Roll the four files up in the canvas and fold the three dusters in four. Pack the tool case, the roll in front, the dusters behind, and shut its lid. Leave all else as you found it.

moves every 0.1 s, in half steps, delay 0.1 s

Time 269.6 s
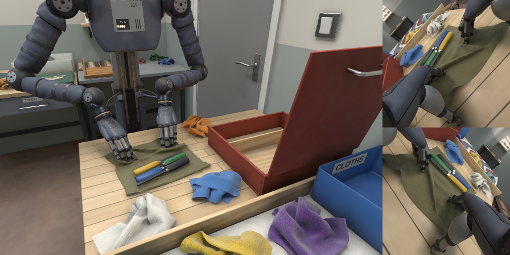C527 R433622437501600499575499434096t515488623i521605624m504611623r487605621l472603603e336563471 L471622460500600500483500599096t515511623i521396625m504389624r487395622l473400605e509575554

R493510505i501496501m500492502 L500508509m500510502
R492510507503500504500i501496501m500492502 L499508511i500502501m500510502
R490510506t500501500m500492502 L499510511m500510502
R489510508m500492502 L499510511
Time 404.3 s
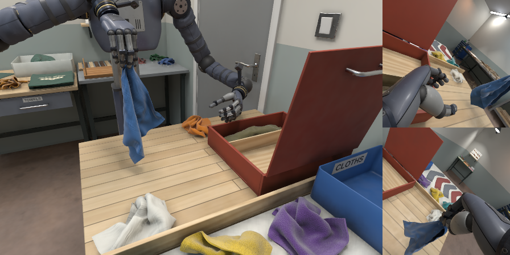C527 R457535419512599487563483425000t513545622i522547624m503554626r487546622l472549609e363518418 L524585455412526459458500591055t515488624i521418625m504418625r487418622l472415610e519568567

hold
hold
hold
hold
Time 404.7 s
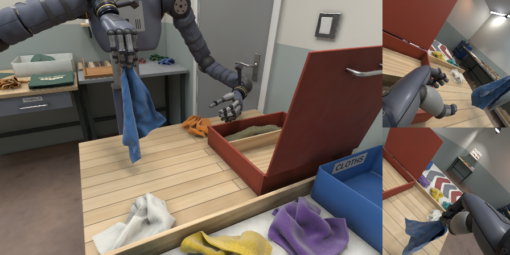C527 R457535419512599487563483425000t513545622i522547624m503554626r487546622l472549609e363518418 L524585455412526459458500591055t515488624i521418625m504418625r487418622l472415610e519568567

hold
hold
hold
hold
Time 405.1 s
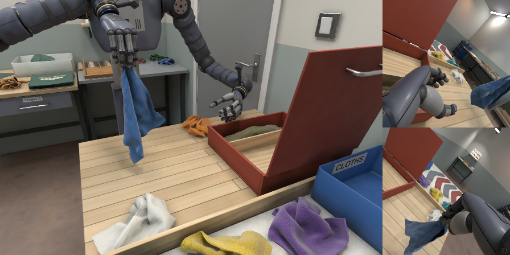C527 R457535419512599487563483425000t513545622i522547624m503554626r487546622l472549609e363518418 L524585455412526459458500591055t515488624i521418625m504418625r487418622l472415610e519568567

hold
hold
hold
hold
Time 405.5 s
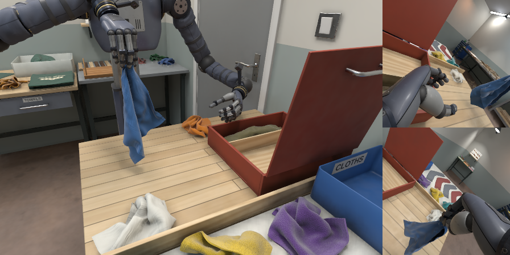C527 R457535419512599487563483425000t513545622i522547624m503554626r487546622l472549609e363518418 L524585455412526459458500591055t515488624i521418625m504418625r487418622l472415610e519568567

hold
hold
hold
hold
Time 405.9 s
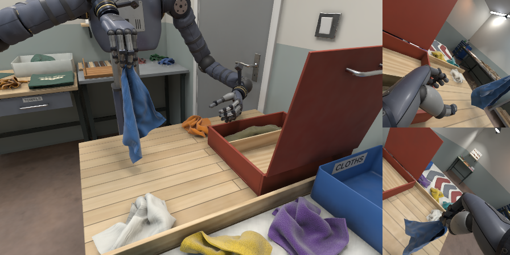C527 R457535419512599487563483425000t513545622i522547624m503554626r487546622l472549609e363518418 L524585455412526459458500591055t515488624i521418625m504418625r487418622l472415610e519568567

hold
L490496493499502497500t500496500i500502500r500502500l500503500
L480490483500506496500t501487499i500506500m500503500
L467484469501512494500t500495500i500502500m500501500
L457480462502514492500t501487498i500507499m500505499
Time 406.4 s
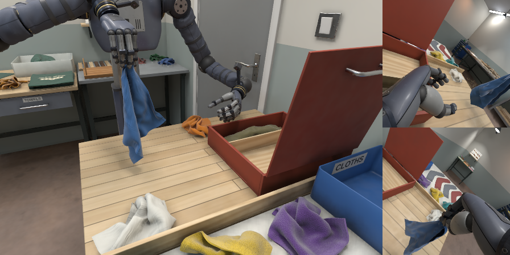C527 R457535419512599487563483425000t513545622i522547624m503554626r487546622l472549609e363518418 L520583452411528464462501593044t515480624i521422625m504420625r487419622l472418610e521568564

L453480460502514492500t500506500i500499500m500501500
L453480460502516492500
L452480459502516492500m500499501
L453480460502514492500
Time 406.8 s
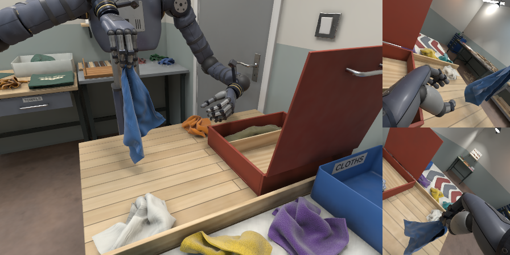C527 R457535419511599487563483425000t513545622i522547624m503554626r487546622l472549609e363518418 L511580444410533473472501596047t515484624i521422625m504421625r487420622l472418610e525568555

L453480460502514492500
L454478458502516492500
L453478457502516492500
L452480459502514492500
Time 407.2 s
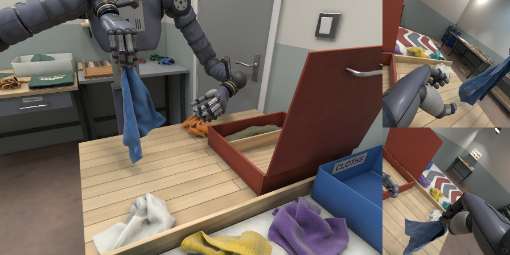C527 R457535419511599487563483425000t513545622i522547624m503554626r487546622l472549609e363518418 L501576436409539484483501599050t515486624i521421625m504421625r487420622l472418610e527567543

L450484462503514490500
L448490466503516490500
L444500473
L441512483499504497500
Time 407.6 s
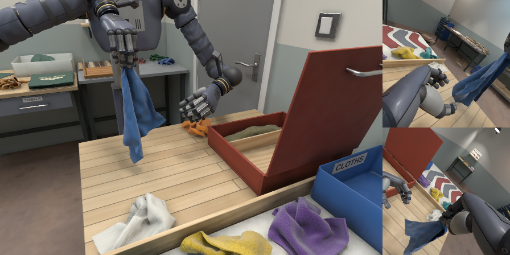C527 R457535419511599487563483425000t513545622i522547624m503554626r487546622l472549609e363518418 L490573428411545495494500600050t515486624i521421625m504421625r487420622l472418610e527566532

L441522492
L445526498
L455522499
L469516499
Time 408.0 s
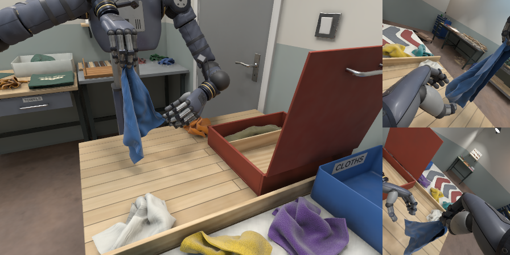C527 R457535419512599487563483425000t513545622i522547624m503554626r487546622l472549609e363518418 L478578426411546496495500600050t515486624i521421625m504421625r487420622l472418610e521570531

L484508501
hold
L500500500
hold
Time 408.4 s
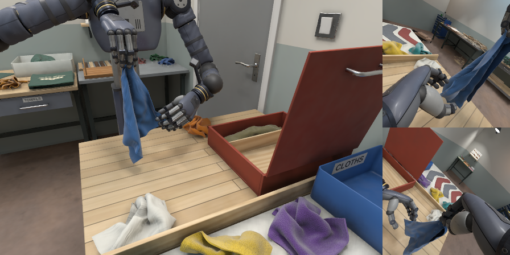C527 R457535419512599487563483425000t513545622i522547624m503554626r487546622l472549609e363518418 L475579426411546495495500600050t515486624i521421625m504421625r487420622l472418610e520570531

Lt500495500i500504500m500504500r500504500l500503500
L496506495i500505500m500505500r500505500
L491510491t500495500i500505500m500505500r500505500l500504500
L488514489t500496500i500505500m500505500r500505500l500503500
L489512490t500496500i500505500m500505500r500505500l500504500
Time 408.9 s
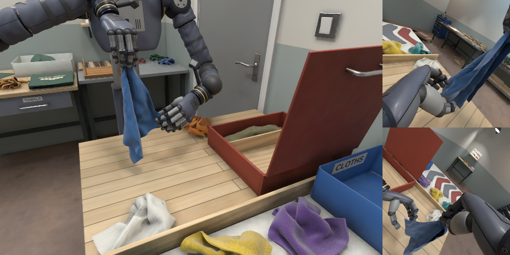C527 R457535419512599487563483425000t513545622i522547624m503554626r487546622l472549609e363518418 L474581424411546496495500600039t515481624i521427625m504426625r487425622l472422610e519571530

L494508495i500505500m500505500r500505500l500504500
Lt500497500i500505500m500505500r500505500l500504500
Lt500497500i500505500m500505500r500505500l500504500
L500498500t500497500i500505500m500505500r500505500l500504500
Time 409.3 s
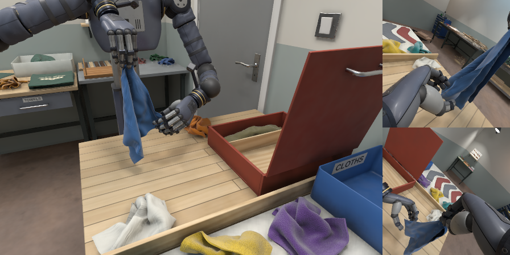C527 R457535419512599487563483425000t513545622i522547624m503554626r487546622l472549609e363518418 L473583424411546496495500600029t516477624i521433625m504432625r487431622l472427610e518571529

Lt499496500i500505500m500505500r500505500l500504500
Lt499496500i500505500m500505500r500505500l500505500
Lt500496500i500505500m500505500r500505500l500505500
Lt500496500i500505500m500505500r500506500l500506500
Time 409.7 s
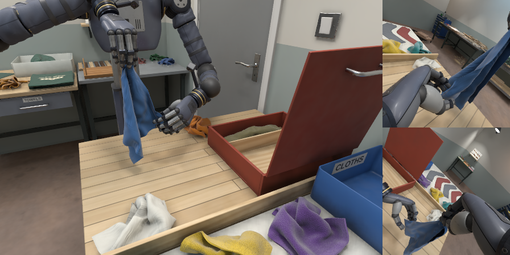C527 R457535419512599487563483425000t513545622i522547624m503554626r487546622l472549609e363518418 L473582424411546495495500600019t515473624i521439625m504439625r487438622l472433610e518571529

Lt500496500i500505500m500505500r500506500l500506500
Lt500496500i500505500m500505500r500506500l500506500
Lt500496500i500505500m500505500r500506500l500506500
Lt500496500i500506500m500505500r500506500l500506500
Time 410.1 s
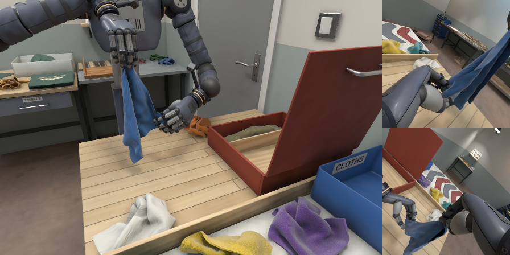C527 R457535419512599487563483425000t513545622i522547624m503554626r487546622l472549609e363518418 L473582424411546495495500600010t515469624i521444626m504444625r487444622l472439610e518571529

Lt500496500i500505500m500505500l500506500
Lt500495500l500505500
Lt500495500i500506498m500506499r501505500l500506500
Lt500495500m500505500l500506499
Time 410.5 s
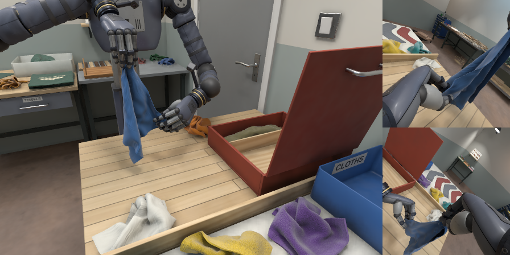C527 R457535419512599487563483425000t513545622i522547624m503554626r487546622l472549609e363518418 L473582424411546495495500600000t515464624i521449626m504449626r487449622l472446610e518571529

Lt500494500
Lt501490497i499505498m500503498
Lt502476490i498513495m501507495
Lt504463482i497520491m501511493
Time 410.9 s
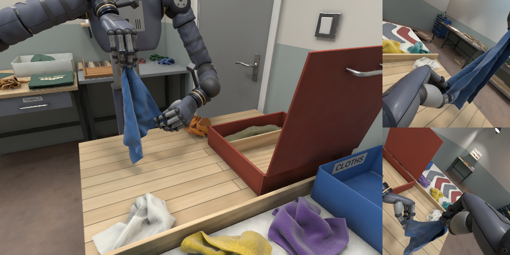C527 R457535419512599487563483425000t513545622i522547624m503554626r487546622l472549609e363518418 L473582424411546495495500600000t515464625i522449626m504451626r488453622l472451609e518571529

Lt505461480i496522489m501512494
Lt506463481
hold
hold
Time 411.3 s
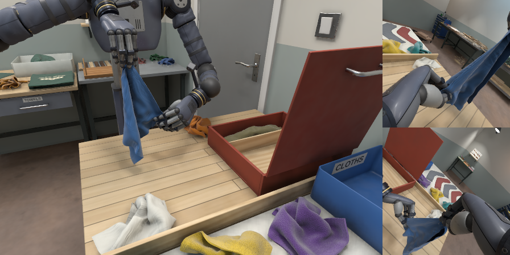C527 R457535419512599487563483425000t513545622i522547624m503554626r487546622l472549609e363518418 L473582424411546495495500600000t513459624i522453625m504450626r488453622l472451609e518571529

hold
hold
Li496519490
hold
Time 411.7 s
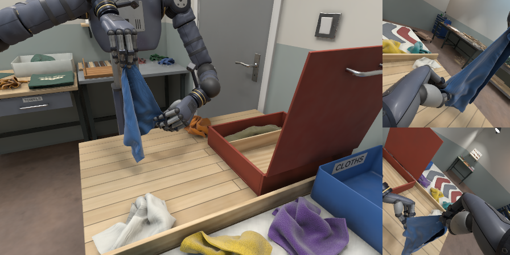C527 R457535419512599487563483425000t513545622i522547624m503554626r487546622l472549609e363518418 L473582424411546495495500600000t513459624i522453625m504450627r488453622l472451609e518571529

hold
hold
hold
hold
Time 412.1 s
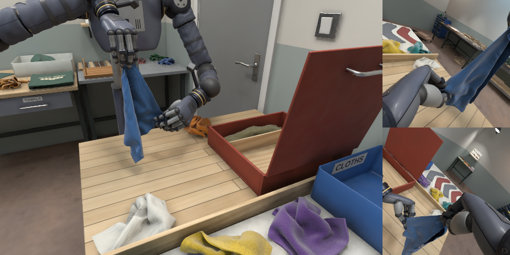C527 R457535419512599487563483425000t513545622i522547624m503554626r487546622l472549609e363518418 L473582424411546495495500600000t513459624i522452625m504450627r488453622l472451609e518571529

hold
hold
hold
hold
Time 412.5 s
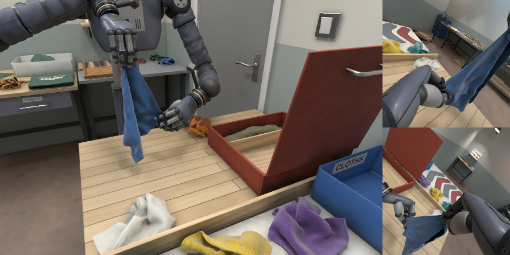C527 R457535419512599487563483425000t513545622i522547624m503554626r487546622l472549609e363518418 L473582424411546495495500600000t513459624i522452625m504450627r488453622l472451609e518571529

hold
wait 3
R495504497504500497500 L509496505500498496500
R489508494507500495500 L516492508500498491500
R484510492508500493500 L521488511501498489500
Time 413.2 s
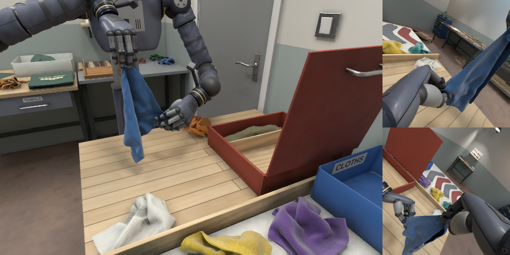C527 R456536418513599490563484424000t513545622i522547624m503554626r487546622l472549609e361519419 L475582424413548495494500600000t513459624i522452625m504450627r488453622l472451609e519570530

R484512492509498491500 L521484511500496487500
R484516492512498490500 L525482513501496485500
R484518492513498489500 L525480513501496485500
R482520491513498489500 L525476513500496482500t507465481
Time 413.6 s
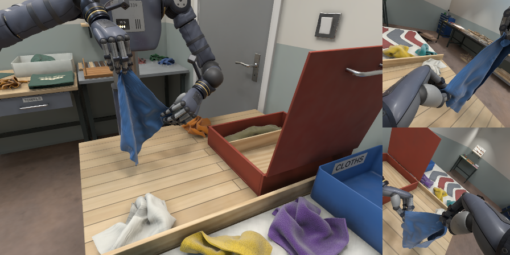C527 R453539417520598498563486424000t513546622i522547624m503554626r487546622l472549609e352522423 L480578427418557493491500600000t512459624i522453625m504450627r488453622l472451609e525568533

R484522492514498487500 L525474513500496482500
R487524491514498487500 L525472513501496480500
R487528491515496488500 L525470513501496480500
R489532492516496486500 L521466511500496479500
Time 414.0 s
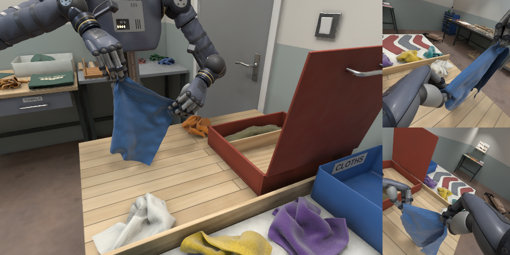C527 R450545415529595509564488424000t513546622i522547624m503554626r487546622l472549609e343524428 L486573430428569491488501599000t512459624i522453625m504450627r488453622l472451609e530564534

R490534493516498486500 L519464510500494478500
R493536496516498486500 L517462511500494478500
R496536495517498484500 L515462510500496478500
R499538497517498484500 L513462509500496478500
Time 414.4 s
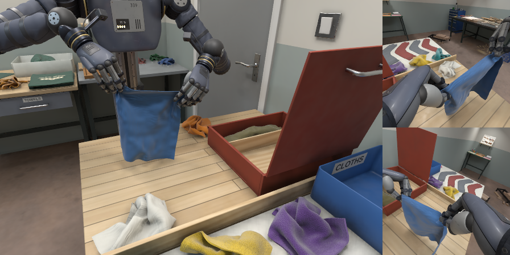C527 R449552415539590522564491424000t513546622i522546624m503554626r487546622l472549609e336527433 L490565432441580488485503599000t512459624i522453625m504450627r488453622l472451609e535560533

R502538496516498486500 L511460506500494478500
R505540498516498486500 L506458505502494479500
R506540501517496484500 L503460504503496477500
R510540503517496484500 L501460503501496476500
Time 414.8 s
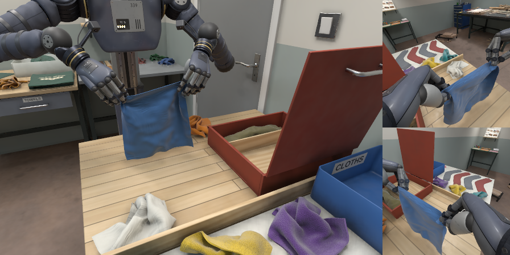C527 R451560415548581534565494424000t513546622i522546624m503555627r487546622l472549609e334530436 L492557433455589487481505598000t512459624i522453625m504450627r488453622l472451609e538556527

R512538502516498486500 L497462501500494478500m501514492
R516538504516498486500e507516504 L496464500500494478500
R520536506515498485500m502486493 L494464499500496478500
R521532507515498485500 L490466497502496479500
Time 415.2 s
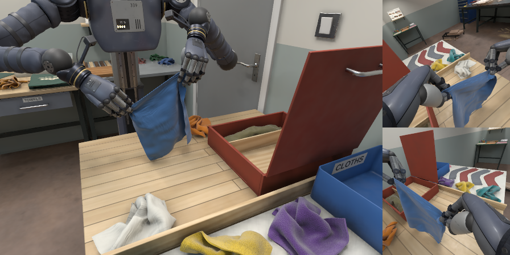C527 R455569416556569546566496425000t512547622i522546624m502555627r487546622l472549609e335534437 L492548433474595486478508597000t513458624i522452625m505449627r488453622l472451609e539552518

R520532508515498488500 L488468496501496480500
R520530508515498488500t507527485 L488472496501496480500
R522528509514498487500 L486474497500496482500
R525522509513498489500 L484476496500496482500
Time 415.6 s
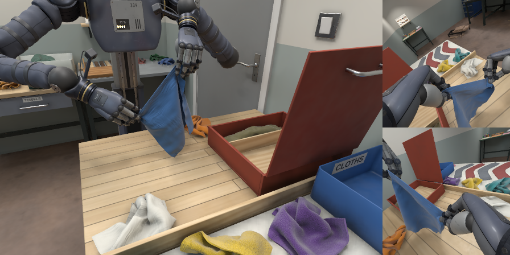C527 R460575419561558554567498426000t512548621i522546624m502555627r487546622l472549609e339541439 L489543432488598486476511597000t513458624i522452625m505449627r488453622l472451609e538547508

R523520508512498490500 L485480494500496482500
R522520509512498490500 L487482495501496485500
R519518510512498490500 L487484495500496487500
R519514508509498491500 L487486495499498488500
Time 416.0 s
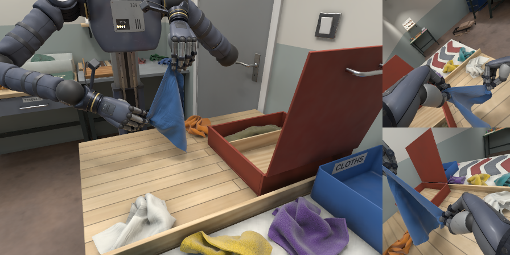C527 R465577420564549559568500427000t513548621i522546624m502555627r487546622l472549609e344547441 L487540431498599487475513596000t513458624i522452625m505449627r488453622l472451609e535543499

R517512507507498495500 L488488496501498489500
R511508506504500497500 L494492499501498494500
hold
Ri497483491
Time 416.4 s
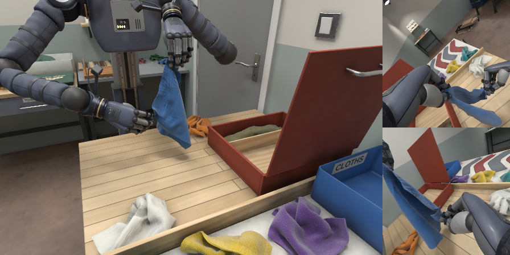C527 R467579421565546561568500427000t512550621i521545624m503552626r487546622l472549609e346550442 L486538430504599487474514596000t513458624i522452625m505449627r488453622l472451609e533541495

R500496500500500500500
hold
hold
L500502500
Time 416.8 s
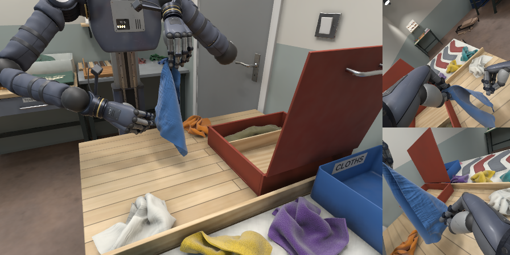C527 R467579421565546561568500427000t512550621i521545624m503552626r487546622l472549609e346550442 L486538430503599487474514596000t513458624i522452625m505449627r488453622l472451609e533541496

Rt506519490i498489494m502490495r500505500l500502500
Rl500504500
Rt505513493i499493496m502492496r500504500
Rt504510495i499491496m501493496r500497500l500499500
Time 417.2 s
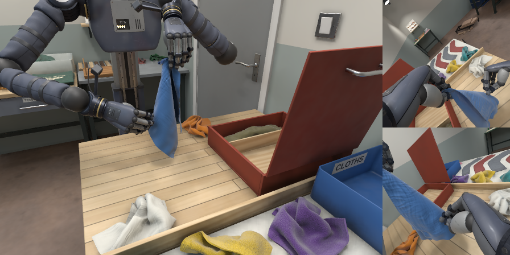C527 R467579421565546561568500427000t513550621i522545624m503553626r487551621l472552609e346550442 L486538430503599487474514596000t513458624i522452625m505449627r488453622l472451609e533541496

Rt505520489i497486493m502490495l500496500
Rt506524486i495484492m502488494
Ri495487493
Rt504519489i498491495m500489495r500504500l500504500
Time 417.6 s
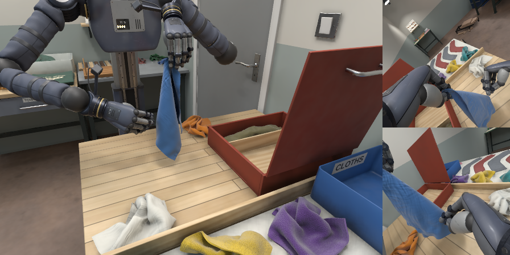C527 R467579421565546561568500427000t513550620i521544623m506554627r487547621l472549609e346550442 L486538430503599487474514596000t513458624i522452625m505449627r488453622l472451609e533541496

Rt504516491i500495498m498491495r500506500l500505500
Rt503497498i503511503m498503498r500510501l498514501
Rt502474503i504527505m499520500r499525502l499521501
Rt500463503i503533503m500522500r500528500l500526500
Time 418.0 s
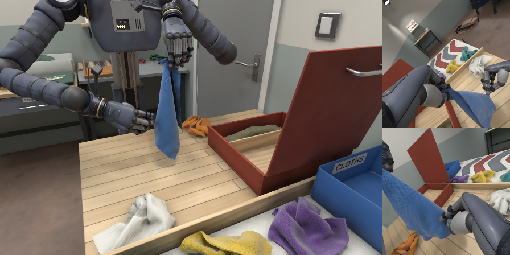C527 R467579421565546561568500427005t512540621i523556627m503564626r487565623l471566611e346550442 L486538430503599487474514596000t513458624i522452625m505449627r488453622l472451609e533541496

Ri502530502m500517500r501521499
Rt501482501i500516499m501511499
Ri499507498l501504499
Rr500501500
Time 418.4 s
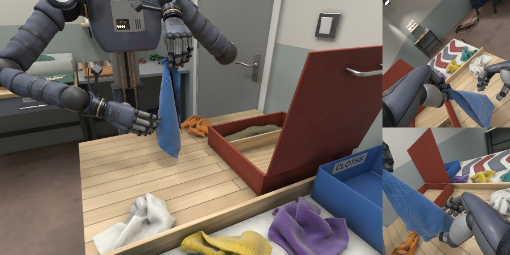C527 R467579421565546561568500427050t513514623i523579627m504580626r488580622l472581609e346550442 L486538430503599487474514596000t513458624i522452625m505449627r488453622l472451609e533541496

Rt501500501i499501499m500501500
hold
Rt501500501i499500500
Rt501500500
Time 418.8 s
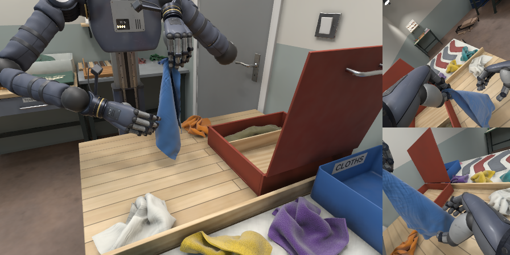C527 R467579421565546561568500427051t514514624i522580626m504580626r488580622l472582609e346550442 L486538430503599487474514596000t513458624i522452625m505449627r488453622l472451609e533541496

R499498497t502500500i499499499
R492494494i499499499
R486490488
R480486483
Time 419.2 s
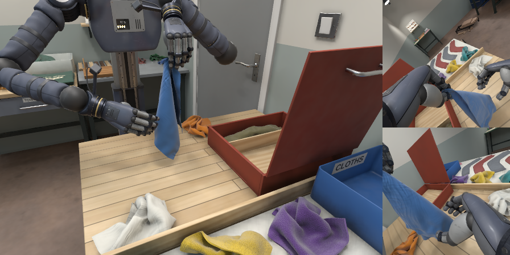C527 R465577420565546561568500427051t515514624i521579625m504580626r488580622l472582609e345549442 L486538430503599487474514596000t513458624i522452625m505449627r488453622l472451609e533541496

R474486477
R471490473
R471498473
R473504474
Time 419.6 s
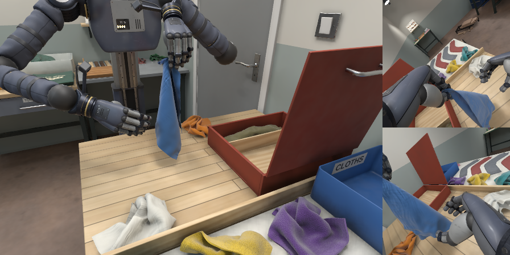C527 R460576415565546561568500427051t515514624i521579625m504580626r488580622l472582609e343548442 L486538430503599487474514596000t513458624i522452625m505449627r488453622l472451609e533541496

R475510478 L500500500
R480512483
R486512488
R491510491
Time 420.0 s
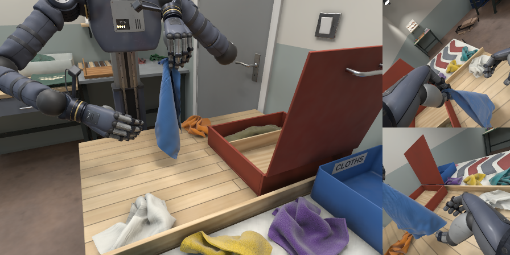C527 R455578411565546561568500427051t515514624i521579625m504580626r488580622l472582609e342549443 L486539430503599487474514596000t513458624i522452625m505449627r488453622l472451609e533541496

R496508495
hold
hold
hold
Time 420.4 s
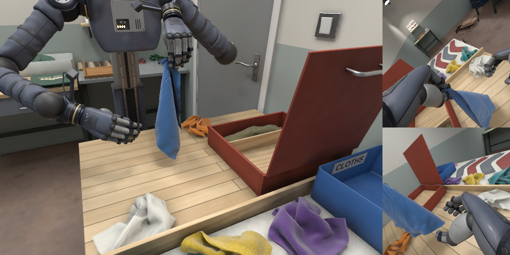C527 R455579410565546561568500427051t515514624i521579625m504580626r488580622l472582609e342549444 L486539430503599487474514596000t513458624i522452625m505449627r488453622l472451609e533541496

hold
hold
hold
hold
L501500494505504487500
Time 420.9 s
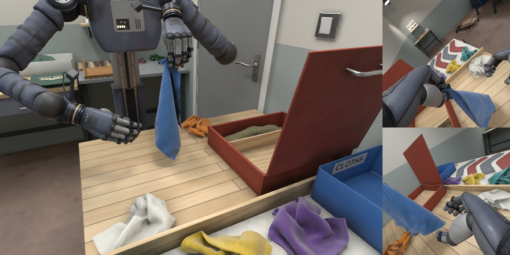C527 R455579410565546561568500427051t515514624i521579625m504580626r488580622l472582609e342549444 L486539430503599487474514596000t513458624i522452625m505449627r488453622l472451609e533541496

L504500488509508475500
R500502500 L505498487509508471500
L505498487510508469500
L505498487510510469500
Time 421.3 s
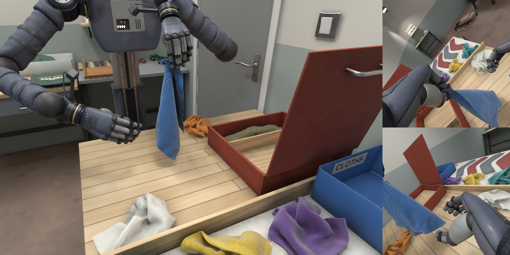C527 R455579410565546561568500427051t515514624i521579625m504580626r488580622l472582609e342549444 L488538428523597493482511598000t513458624i522452625m505449627r488453622l472451609e533535490

L505500487509510471500
L507500488509508471500
L507500488510508469500
L505500487510510469500
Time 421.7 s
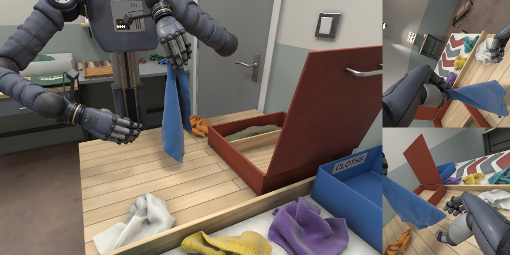C527 R455579410565546561568500427051t515514624i521579625m504580626r488580622l472582609e342549444 L490538425544590497491507599000t513458624i522452625m505449627r488453622l472451609e531529485

L505502487509510471500
L505500487509510471500e496466482
L506500489510508473500e499458481
Re497494496 L504500493507504483500e499474488
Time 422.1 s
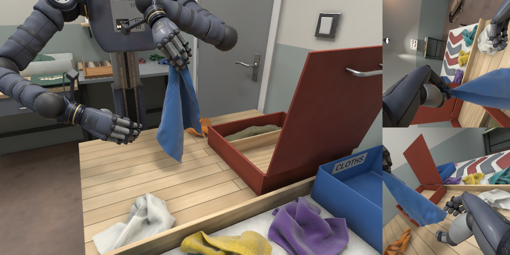C527 R455579410565546561568500427051t515514624i521579625m504580626r488580622l472582609e342549444 L491538423560580500498502600000t513458624i522452625m505449627r488453622l472451609e530522481

hold
hold
hold
hold
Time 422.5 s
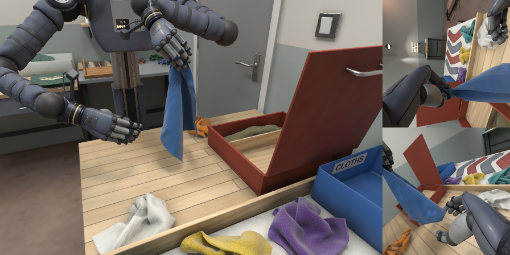C527 R455579410565546561568500427051t515514624i521579625m504580626r488580622l472582609e342548443 L492538422564577501500500600000t513458624i522452625m505449627r488453622l472451609e530521481

hold
hold
hold
hold
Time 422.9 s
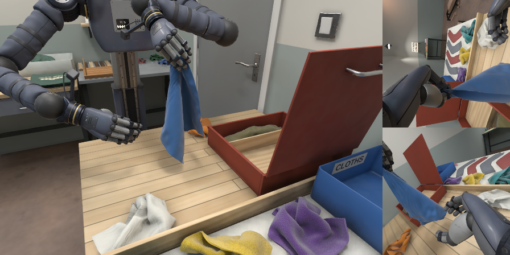C527 R455579410565546561568500427051t515514624i521579625m504580626r488580622l472582609e342548443 L492538422564577500500500600000t513458624i522452625m505449627r488453622l472451609e530521481

hold
hold
hold
hold
